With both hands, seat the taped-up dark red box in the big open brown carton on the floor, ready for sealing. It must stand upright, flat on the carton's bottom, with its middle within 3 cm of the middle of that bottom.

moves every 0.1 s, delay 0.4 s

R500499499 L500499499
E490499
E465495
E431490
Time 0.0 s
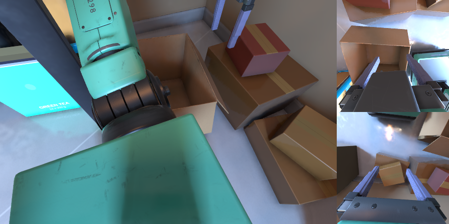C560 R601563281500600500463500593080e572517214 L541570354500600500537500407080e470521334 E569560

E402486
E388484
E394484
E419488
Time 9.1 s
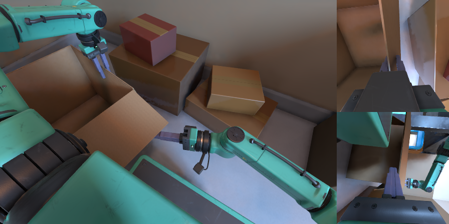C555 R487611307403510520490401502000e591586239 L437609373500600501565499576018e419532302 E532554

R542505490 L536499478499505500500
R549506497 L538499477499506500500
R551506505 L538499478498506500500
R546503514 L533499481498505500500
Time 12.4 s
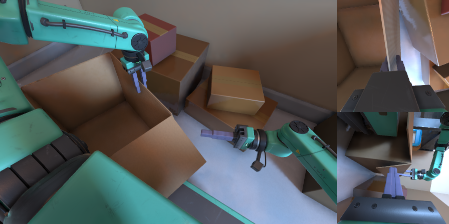C555 R529614310403510520490401502000e598584228 L476609353500600500578499563018e425523304 E532554

L499499499
hold
hold
L499499498
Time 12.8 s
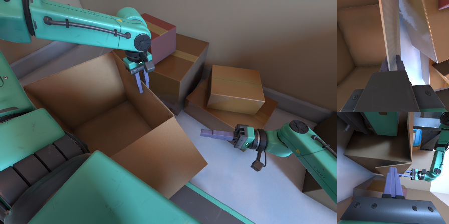C555 R529614310403510520490401502000e598584228 L479608352500600501579499561018e427523305 E532554

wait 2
R502493506499503498500 L499499497500499501512
R503485514497506495500
R505476522495509492500
R507471528494512491500 L499497499
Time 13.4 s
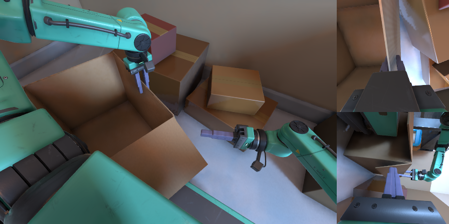C555 R529614310403510520490401502000e598584228 L478608353501600500579499561018e427523305 E532554

R508469531494514490500 L499488500
R508468530494514490500 L500476500
R509468530494514490500e507464512 L500463500
R509468530494514490500 L500455502501500500500
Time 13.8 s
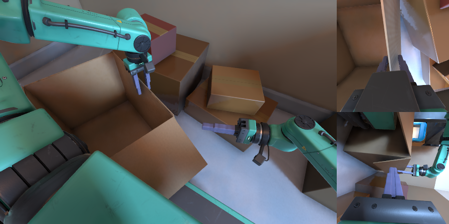C555 R530608315405518527483402508000e600579229 L478609352500600500579500562030e426523305 E532554

R508469530494514489500 L500461515505499497500
R507472531494514489500 L499473530510499495500
R504479533493514490500 L499481539513499494500
R502484534493514490500 L500483543516498493500
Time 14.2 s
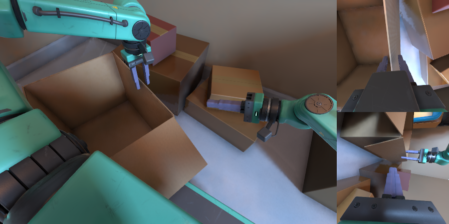C555 R534595329417535542472407521000e604565232 L478599352500600501578500562030e425521302 E532554

R501486535494514489500 L499484544516498492500
R501487534494514489500e474469528 L499483545516498492500
R502487534494514490500e469472529 L499483545517499493500
R502487534494514490500 L499483544517499493500
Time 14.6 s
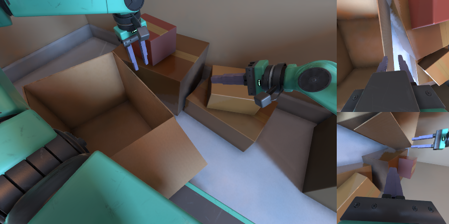C555 R537583343433552553463415537000e602549241 L478586363506599513577487562030e424520300 E532554

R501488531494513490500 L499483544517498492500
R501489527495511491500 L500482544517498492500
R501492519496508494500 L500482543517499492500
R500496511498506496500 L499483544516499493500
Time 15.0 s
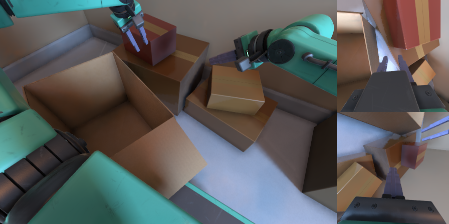C555 R537577358454566559460425553000e591537253 L478579383517592536573464558030e423522301 E532554

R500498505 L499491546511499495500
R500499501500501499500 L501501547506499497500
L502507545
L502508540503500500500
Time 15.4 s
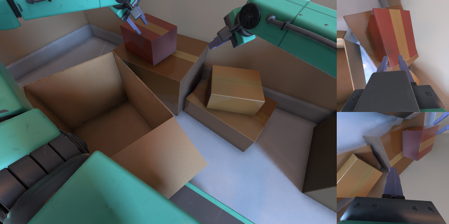C555 R537573370472576559460435565000e576532263 L477572402525578557566443549030e424524303 E532554

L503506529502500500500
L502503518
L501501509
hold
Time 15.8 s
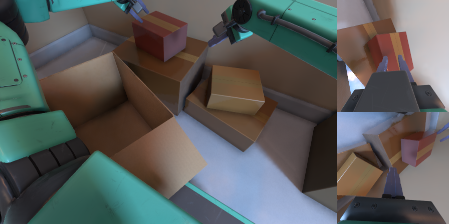C555 R537572371475577559461436566000e573532264 L477572422528571564563436544030e436526313 E532554

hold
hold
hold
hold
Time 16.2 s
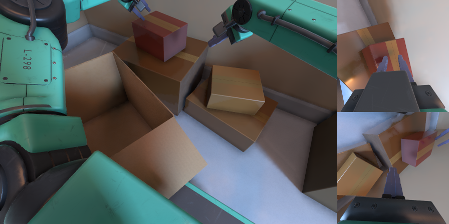C555 R537572371475577559461436566000e573532264 L478574431528571565563435543030e446530319 E532554

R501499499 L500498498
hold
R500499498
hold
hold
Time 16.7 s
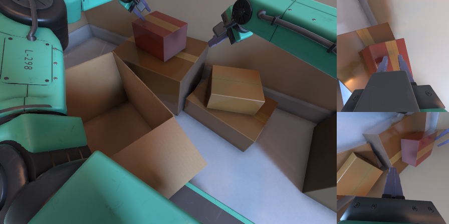C555 R537572371475577559461436566000e573532264 L478574431528570565563435543030e446530319 E532554

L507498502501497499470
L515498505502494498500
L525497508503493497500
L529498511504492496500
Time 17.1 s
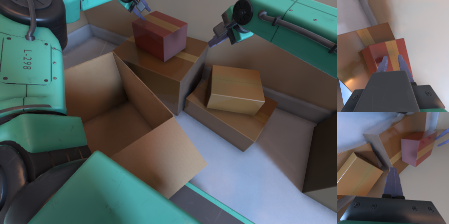C555 R537572371475577559461436566000e574532264 L478574431528570565563435543030e446530318 E532554

L524504509504493496500
L515510505503495498500
L507510502
L502507500
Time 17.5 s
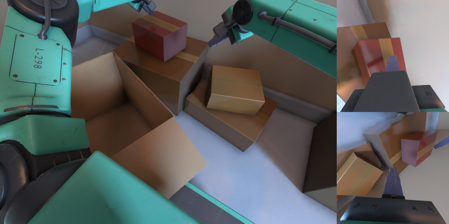C555 R537572371475577559461436566000e574532264 L484573433525568569558432546000e451530319 E532554

L499504499
hold
L500499499
hold
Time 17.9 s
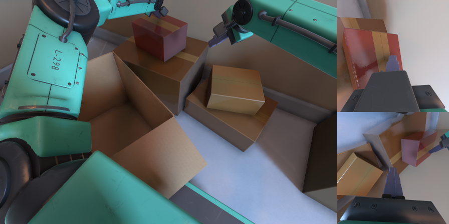C555 R537572371475577559461436566000e574532264 L491577436522565573552429547000e458531321 E532554

L500499499
L500501499
L500504499500500499500
L500506499
R500500500 L500509499
L500510499
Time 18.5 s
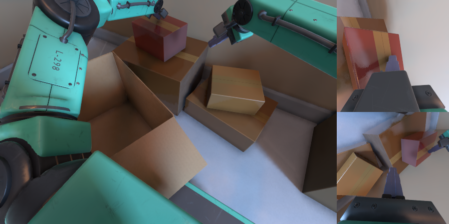C555 R537572371475577559461436566000e574532264 L491578436522565573552429547000e458531321 E532554

L500510499499500501500
L500511499
hold
L500511499
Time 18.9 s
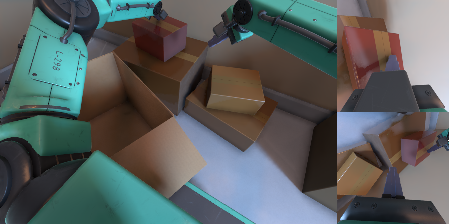C555 R537572371475576560461436566000e573532264 L491579437523564574551428547000e457532322 E532554

hold
L502512495498501501500
L504512490497501502500
L507512483496502502500
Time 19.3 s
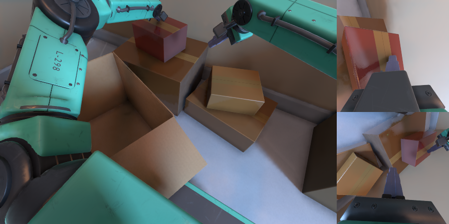C554 R537572371475576560461436566000e573532265 L491579437523563574551427546000e457532322 E532554

L508512477495504503500
R500500500 L509512473495504504500
L510512470495504504500
L510513468495505504500
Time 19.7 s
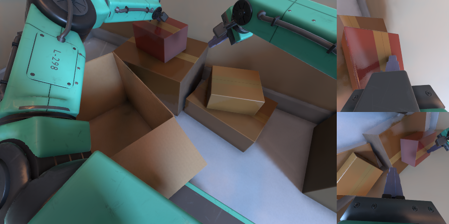C555 R537572371475576560461436566000e573532264 L492579435523563574552428545000e456530321 E532554

L511513467494505504500
L510513468494505504500
L510513469495505504500
L511513468494505504500
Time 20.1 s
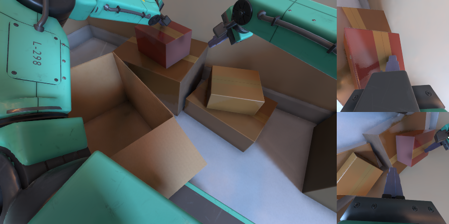C555 R537572371475576559461436566000e573532264 L497579424525566570557431544000e452522317 E532554

L510513468494505504500
L511513466494505504500
L510512469495505504500
L508512473495504504500
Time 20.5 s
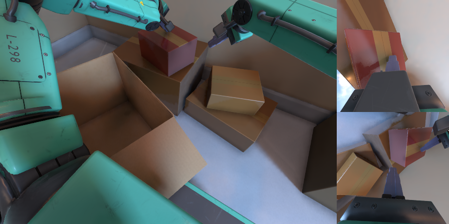C555 R537572371475576559461436566000e573532265 L501579412528570566563435542000e449515312 E532554

L507512477495503503500
L506512482496503502500
L503511487497502502500
L501511491
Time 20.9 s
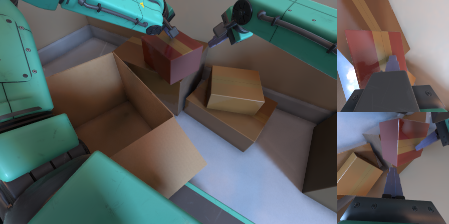C555 R537572371475576559461436566000e573532265 L506580399529574560569440540000e446511308 E532554

hold
hold
L499502497e497504503
L498494498496498500500e491508504
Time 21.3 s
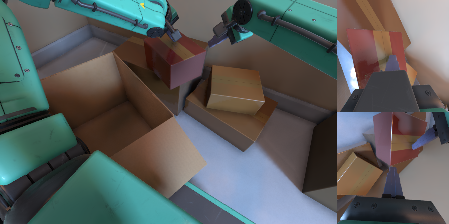C555 R537572371475576559461436566000e573532265 L509580393530576558572442539000e445509305 E532554

L495493499494494496500e488512506
L492495502492491493500e488514507
L491499504491489491500
L491500504491489491500
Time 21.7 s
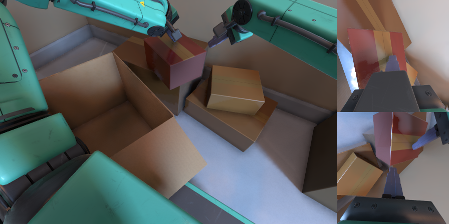C555 R537573371475577559461436566000e573532264 L508579392529577557572443540000e444510305 E532554

L491499504491489491500
L490499504491488491500
L490500504491488491500
L491500504491489490500
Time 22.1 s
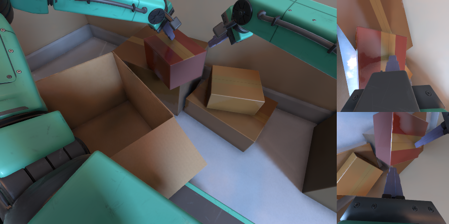C555 R537572371475577559461436566000e573532264 L505578393530580551558442556000e439515307 E532554

L491500504491489490500
L491499504491488491500
L491499504491488491500
L491499504491489491500
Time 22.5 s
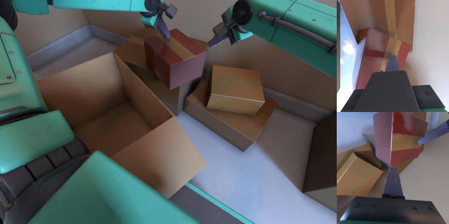C555 R537572371475577559461436566000e573532264 L501579395534582546539444573000e437517308 E532554

L491500504491489491500
L492499504491489491500
L491499504491489491500
L491499505491488491500
